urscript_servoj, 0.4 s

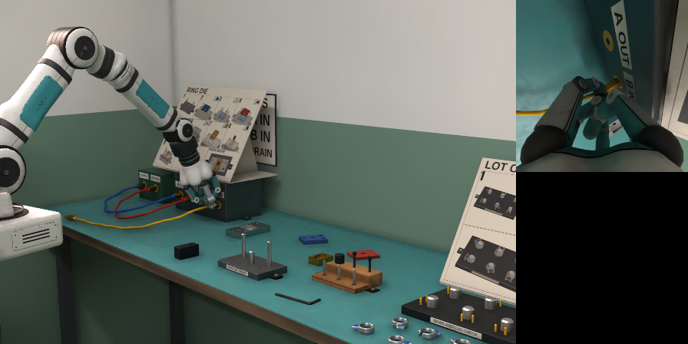R joints 6 34 97 -5 25 83, 722 -74 56, 40 -8 -91, 7 -99 12, 3, tips 0 -4 140, -22 7 85, -7 2 131, -7 15 144, 14 6 110. Torso joints 586. Base. Camera -869 -1454 531, 79 59 -18, 60 -80 -1
servoj([0.0976, 0.5991, 1.6853, -0.0955, 0.4421, 1.4544])
rq_move(250)
set_thumb([0.000, -0.004, 0.140])
set_index([-0.022, 0.007, 0.085])
set_middle([-0.007, 0.002, 0.131])
set_ring([-0.007, 0.015, 0.144])
set_little([0.014, 0.006, 0.110])
set_torso([0.586])
set_base([0.000, 0.000, 0.0000])

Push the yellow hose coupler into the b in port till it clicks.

servoj([0.0978, 0.5957, 1.6887, -0.1000, 0.4447, 1.4601])
rq_move(228)
set_thumb([0.000, -0.018, 0.142])
set_index([-0.020, 0.007, 0.093])
set_middle([-0.004, -0.001, 0.131])
set_ring([-0.017, 0.022, 0.144])
set_little([0.020, 0.007, 0.096])
set_base([-0.001, 0.000, -0.0001])
